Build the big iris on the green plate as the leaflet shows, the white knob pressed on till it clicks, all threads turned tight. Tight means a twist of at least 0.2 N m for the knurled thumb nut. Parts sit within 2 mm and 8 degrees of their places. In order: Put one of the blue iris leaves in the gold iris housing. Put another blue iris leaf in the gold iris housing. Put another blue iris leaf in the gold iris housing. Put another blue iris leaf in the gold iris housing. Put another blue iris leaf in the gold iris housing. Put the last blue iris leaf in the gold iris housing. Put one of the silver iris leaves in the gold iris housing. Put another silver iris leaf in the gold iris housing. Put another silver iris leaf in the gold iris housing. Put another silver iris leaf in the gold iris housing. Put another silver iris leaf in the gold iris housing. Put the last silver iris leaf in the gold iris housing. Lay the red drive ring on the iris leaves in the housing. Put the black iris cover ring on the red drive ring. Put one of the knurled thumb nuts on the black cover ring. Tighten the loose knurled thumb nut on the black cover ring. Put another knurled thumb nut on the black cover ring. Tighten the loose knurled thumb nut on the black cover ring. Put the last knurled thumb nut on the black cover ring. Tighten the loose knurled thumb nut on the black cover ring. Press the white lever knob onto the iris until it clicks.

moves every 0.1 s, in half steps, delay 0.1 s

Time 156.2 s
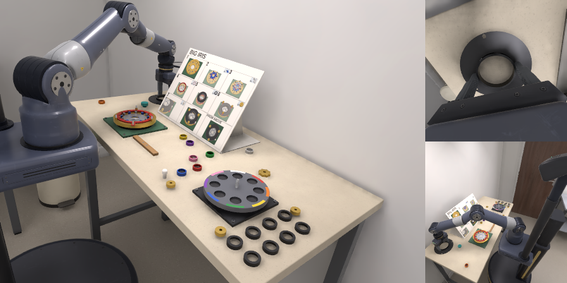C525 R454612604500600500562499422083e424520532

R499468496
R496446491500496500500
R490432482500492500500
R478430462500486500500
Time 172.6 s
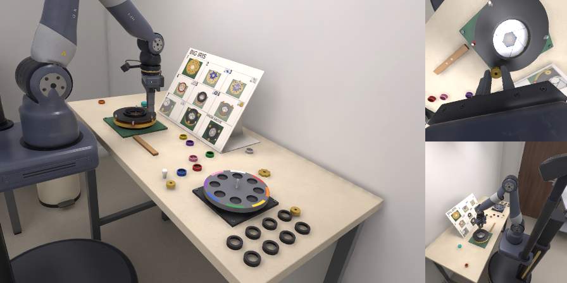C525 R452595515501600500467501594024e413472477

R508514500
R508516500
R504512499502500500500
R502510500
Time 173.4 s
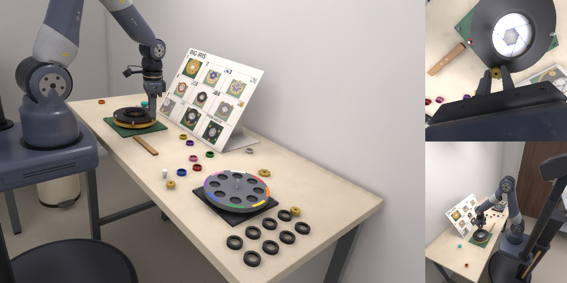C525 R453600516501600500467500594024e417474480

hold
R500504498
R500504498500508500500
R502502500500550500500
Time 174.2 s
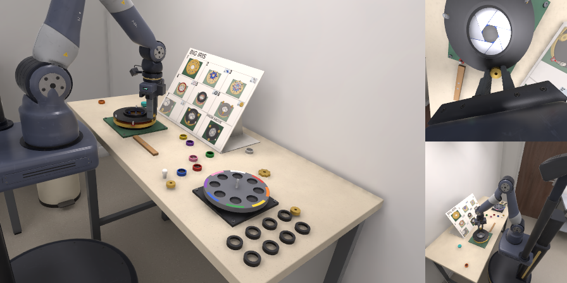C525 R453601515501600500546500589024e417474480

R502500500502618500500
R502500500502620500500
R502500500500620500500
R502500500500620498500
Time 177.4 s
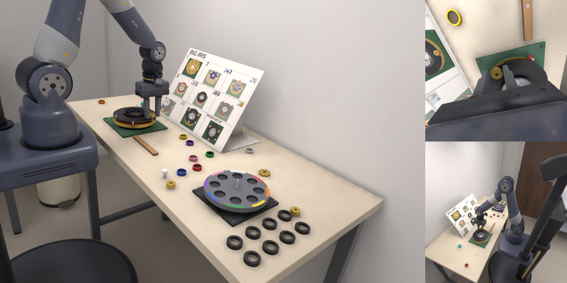C525 R453601516501600500440501420032e418474481

R500498500500382500500
R500500500500380500500
R500500498498380500500
R500498498498382500500
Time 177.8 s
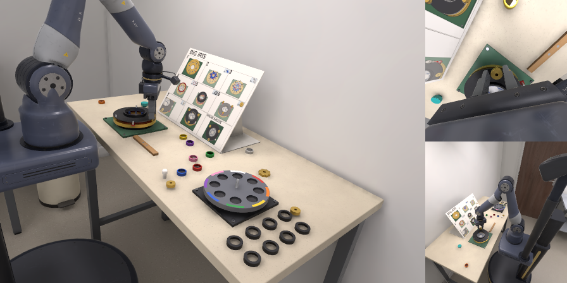C525 R453601515501600500526500403032e418474481

R500498500500382500500
R500500498500382500500
R500500498500384500500
R500500498500382500500
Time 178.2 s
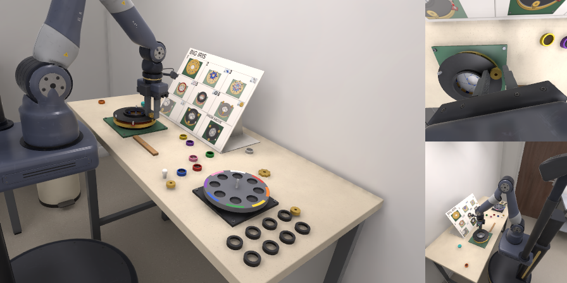C525 R453601516501600500592500460032e418474481

R500500498500382500500
R500498498500382500500
R500498500500382500500
R500500500500380500500
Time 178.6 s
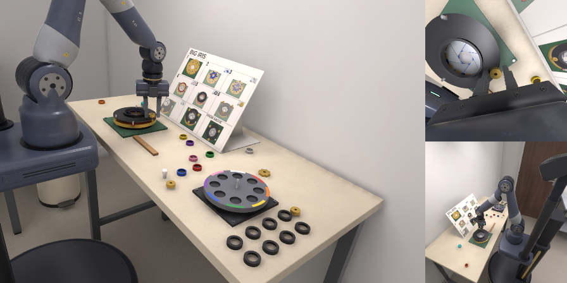C525 R453601516500600501589499546032e418474480

R500500498500380500500
R500498498500382500500
R500498498500382500500
R500500500500380500500
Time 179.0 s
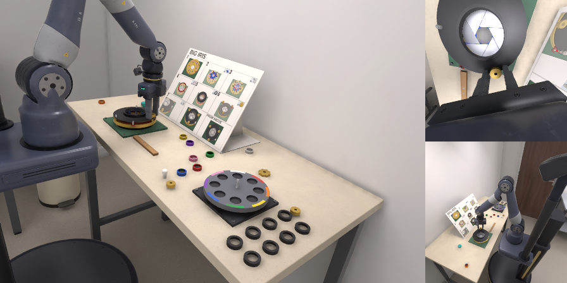C525 R453601516500600501519499598032e418474481

R500500500500390500468
R500500498500434500500
R500500498500484500500
R500500500500546500500
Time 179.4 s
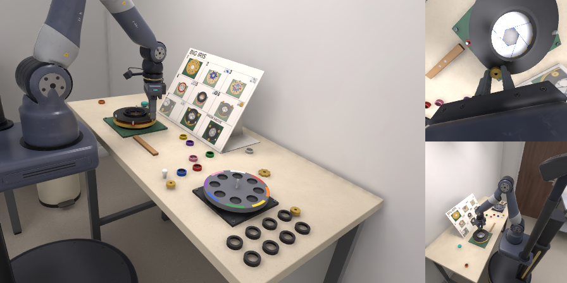C525 R453601516500600500469500595024e418474481

R500500500502594498500
R500500500502614498500
R500500500500620500500
R500500500500618500500
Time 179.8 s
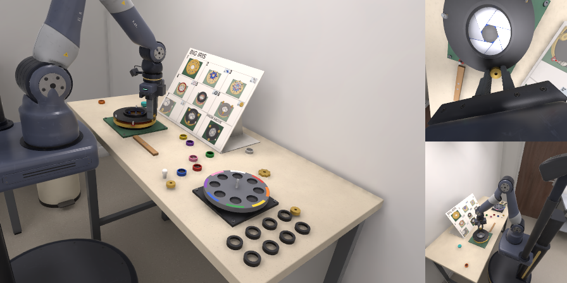C525 R453601515501600500546500589023e418474481

R500500500500620500500
R500500500502618500500
R500500502502618500500
R502500502500618500500
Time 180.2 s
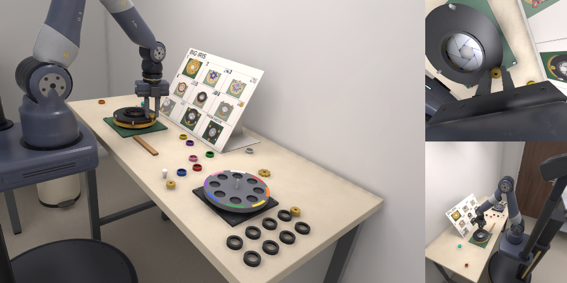C525 R453601515500600500598500520023e418474481

R502500502500620500500
R502500502502618500500
R502500502502618500500
R502500502502618500500
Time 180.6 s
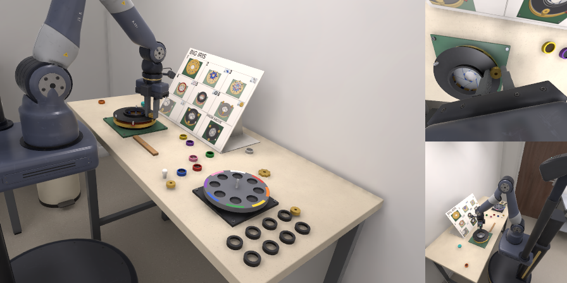C525 R453601515500600500576500435023e418474481

R502500502502618498500
R504500501500620498500
R504500501500620500500
R504500499500618500500
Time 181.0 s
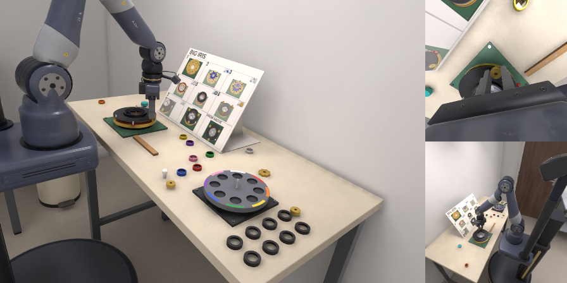C525 R453601515500600500497500400023e418474481

R504500499500618498500
R504500499500618498500
R504500499500620498500
R504500499500618498500
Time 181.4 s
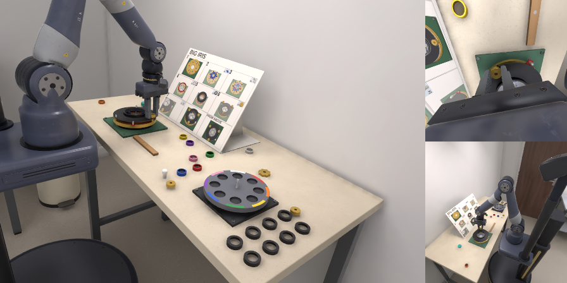C525 R453601516500600500419500441023e418474481

R504500499500616498500
R502500498500618500500
R502500498500610500510
R502500498500570498508
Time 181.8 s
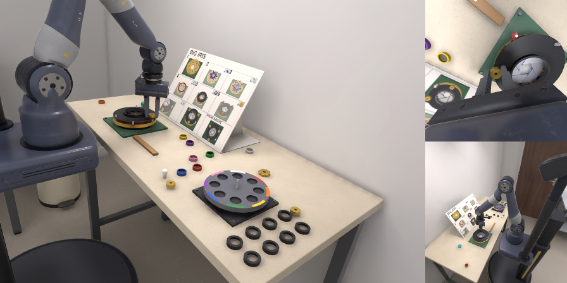C525 R453601516500600501403500523023e418474481

hold
R500500500500504500500
hold
R500498498
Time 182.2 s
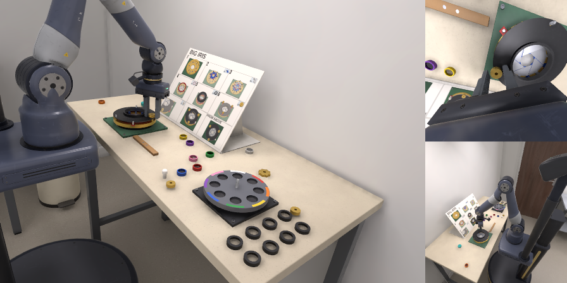C525 R453602516500600500406500534031e418474481

hold
hold
hold
R500500500500450500500
R500500500500400500500
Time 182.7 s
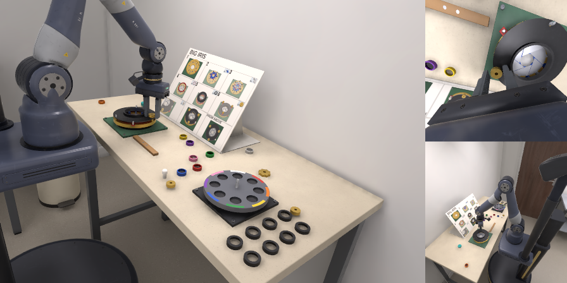C525 R453601516500600500404500529031e418474481

R500500498500384500500
R500498498500382500500
R500498498500382500500
R500498500500380500500
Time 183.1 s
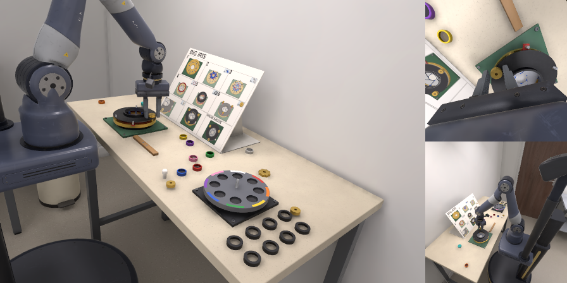C525 R453601516501600500417501445031e418474481

R500500498500380500500
R502500498500382500500
R502500498500382500500
R500498500500382500500
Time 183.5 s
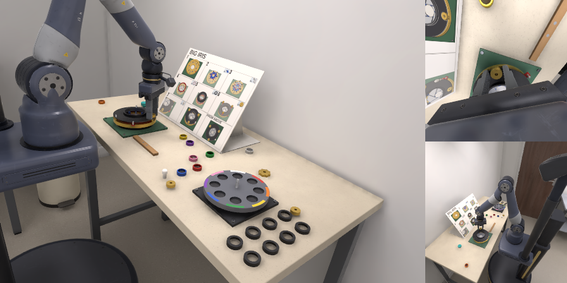C525 R453601515501600501492501400031e418474481

R500498500500384500500
R500498498500382500500
R500500498500382500500
R500500498500382500500
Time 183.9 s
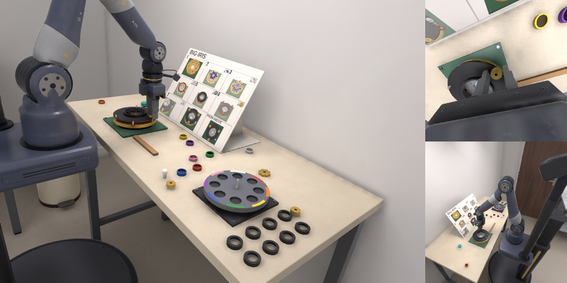C525 R453601516500600501573500432031e418474481

R500500500500382500500
R500498500500384500500
R500498498500382500500
R500498498500380498500
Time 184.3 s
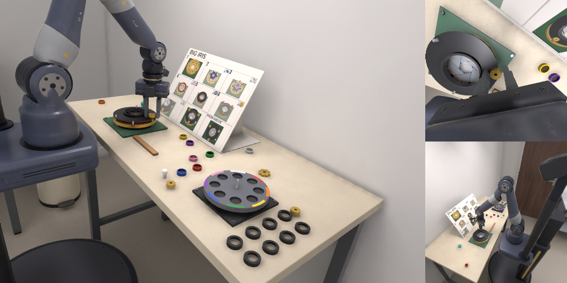C525 R453601516500600501599500514031e418474481

R500500498500382498500
R500500498500382500500
R500500498500382500500
R500498500500382500500
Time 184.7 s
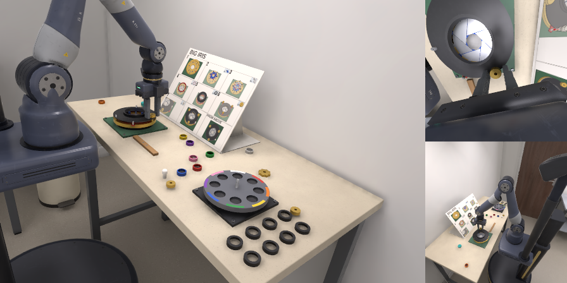C525 R453601516500600501550499587031e418474481

R500498500500382500500
R500500498500392500469
R500500498500432500500
R500500498500484500500
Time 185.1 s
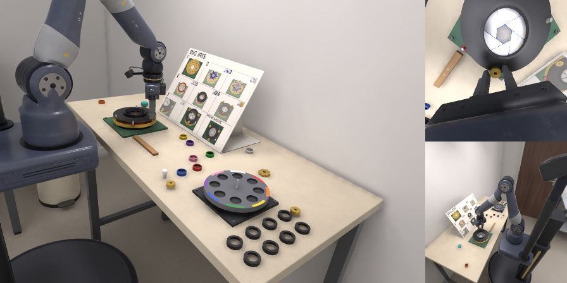C525 R453601516500600500471500596024e418474481

R500498500500546500500
R500500500500596500500
R500500500500614500500
R500500500500618500500
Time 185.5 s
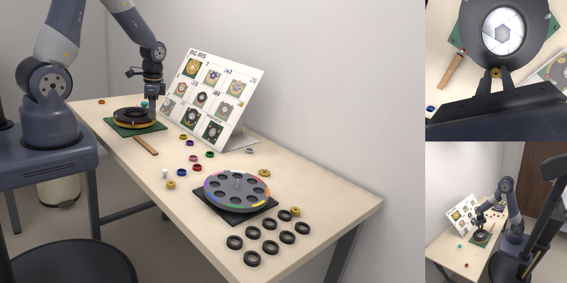C525 R453601515500600500514500599023e418474481

R500500500500618500500
R500500500500620500500
R500500500500620500500
R500500502500620500500
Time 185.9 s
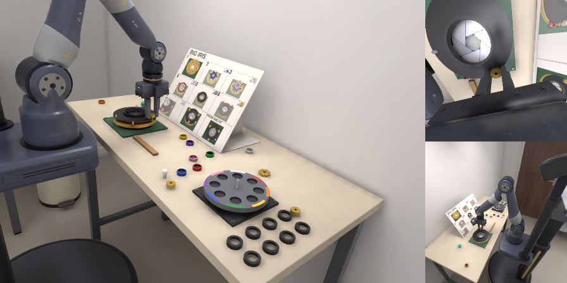C525 R453601515500600500586500551023e418474481

R500500502500620500500
R502500502500620500500
R502500502500620500500
R502500502500618500500
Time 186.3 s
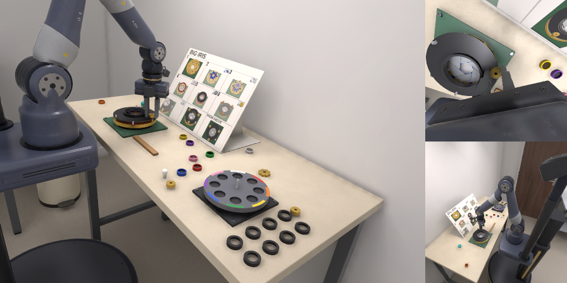C525 R453601515500600500593500464023e418474481

R502500502500620500500
R502500502500620498500
R504500501500618498500
R504500501500618498500
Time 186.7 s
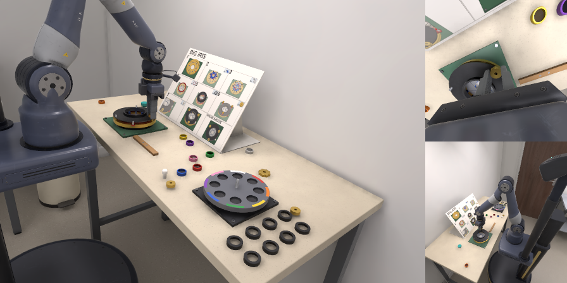C525 R453601515500600500530500405023e418474481

R504500499500618498500
R504500499500620498500
R504500499500620498500
R504500499500618498500
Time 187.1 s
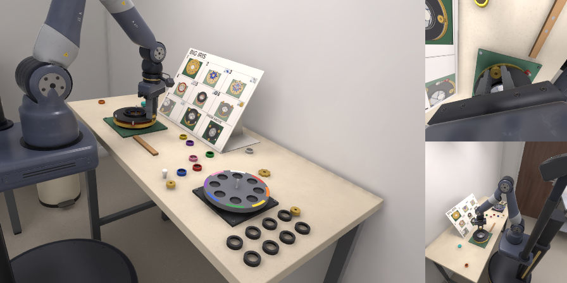C525 R453601516500600500445500417023e418474481

R504500499500620498500
R503500497500618500500
R503500497500620500500
R502500498500612498510
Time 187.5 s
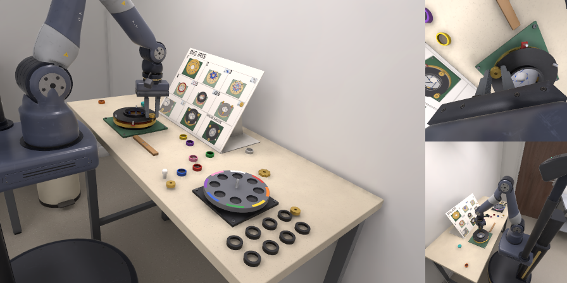C525 R453602516500600501400500491023e418474481

R502500498500570500508
R502500498500524500500
hold
hold
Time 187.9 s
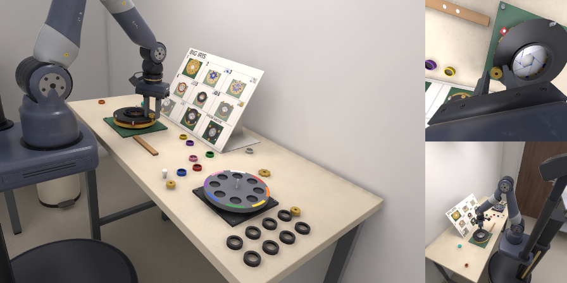C525 R453602515500600501406500533031e418474481

hold
R500498500500450500500
R500498500500400500500
R500498498500384500500
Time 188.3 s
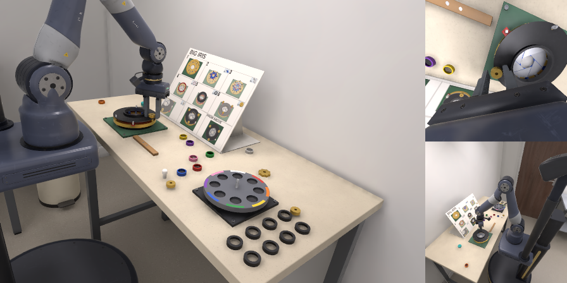C525 R453602516500600500400500507031e418474481

R500500498500384500500
R500500498500382500500
R500500498500382500500
R500498498500382500500
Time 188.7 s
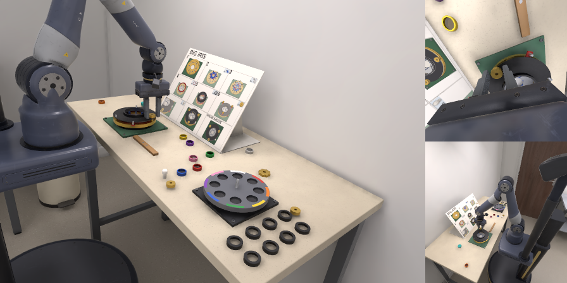C525 R453602516500600500431501427031e418474481

R500498500500382500500
R500498500500382500500
R500500498500382500500
R500500498500382500500
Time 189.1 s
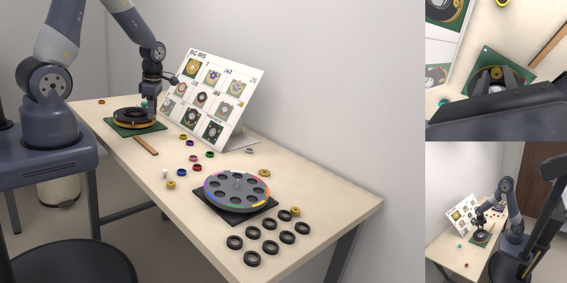C525 R453601516501600500515500401031e418474481

R500500498500382500500
R500498500500382500500
R500498500500382500500
R500498498500384500500
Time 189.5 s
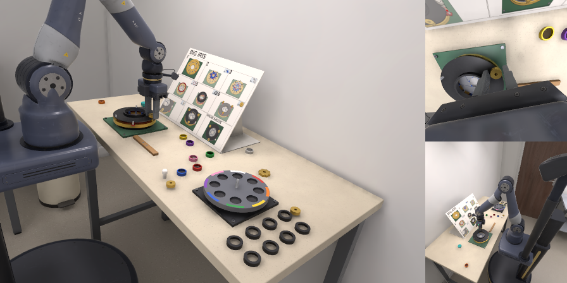C525 R453601516500600501586500450031e418474481

R500500498500380500500
R500500498500380500500
R500500498500382500500
R500498498500384500500
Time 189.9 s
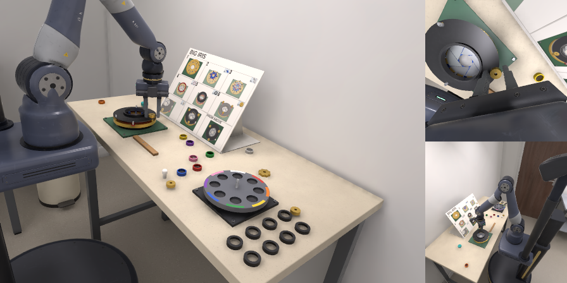C525 R453601516500600501593500537031e418474481

R502498500500384500500
R502498500500382498500
R500500498500380498500
R498500498500382500500
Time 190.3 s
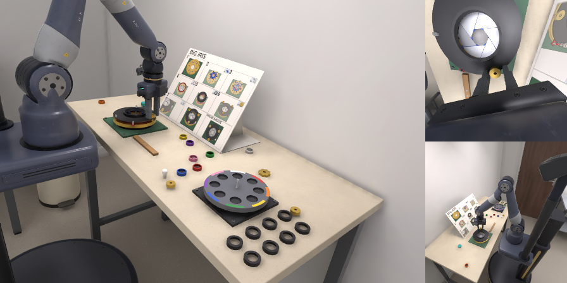C525 R453601516501600500530500595031e418474481

R500500498500390500469
R500498498500434500500
R500498498500484500500
R500498500500546500500
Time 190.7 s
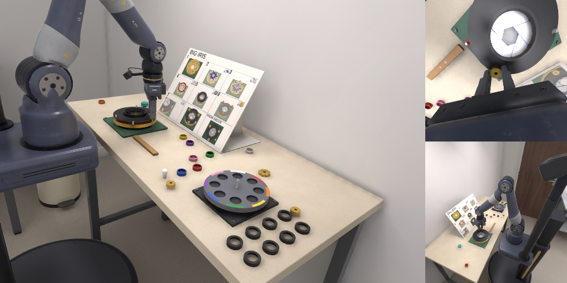C525 R453601516501600500468500595024e418474481

R500498500500596500500
R500498500500614500500
R500498500500618500500
R500498500502618500500
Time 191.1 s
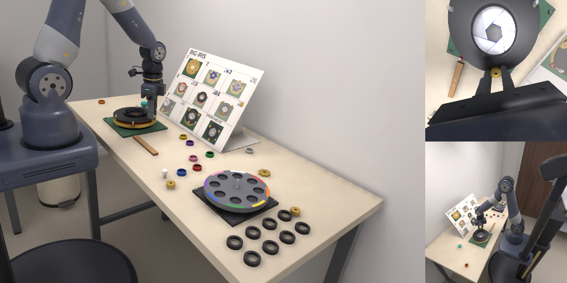C525 R453601515500600500535500594023e418474481

R500498500502620500500
R500498500502620500500
R500498502502618500500
R500500502500618500500
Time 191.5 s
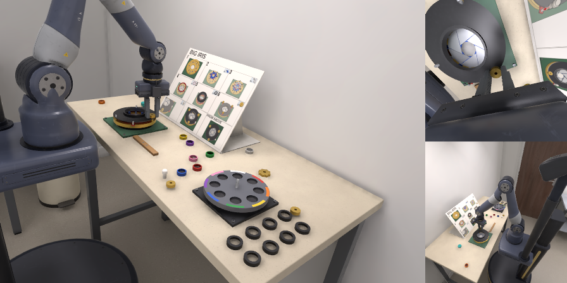C525 R453601515500600500595500530023e418474481

R502500502500618500500
R502500502502618500500
R502500502502618498500
R502500502500620498500
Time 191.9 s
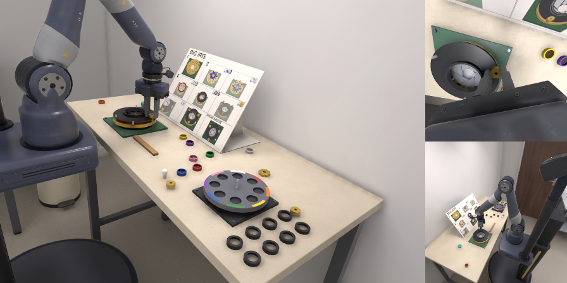C525 R453601515500600500583500444023e418474481

R502500502500618498500
R504500501502616498500
R504500501502618498500
R504500499500620498500
